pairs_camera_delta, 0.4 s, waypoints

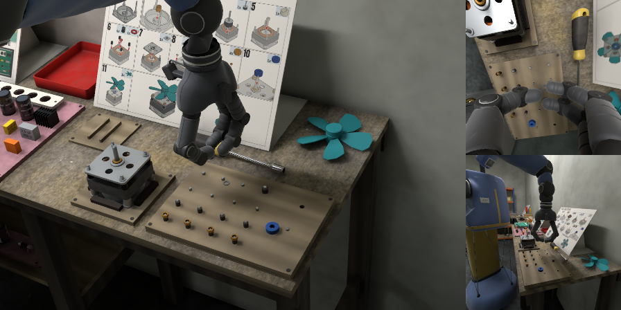R -33 -3 1130, 8 79 61, 66 -50 56, 1, tips 0 -13 158, 15 13 161, -15 9 159. Camera 766, -7 -78 -62

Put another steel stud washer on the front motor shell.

position x=-63 y=-21 z=+17 rotation rx=-1.8 ry=-21.3 rz=-15.8 grip=-1 thumb thumb_x=+0 thumb_y=+1 thumb_z=-1 index index_x=+0 index_y=-4 index_z=-2 middle middle_x=+0 middle_y=+0 middle_z=+0
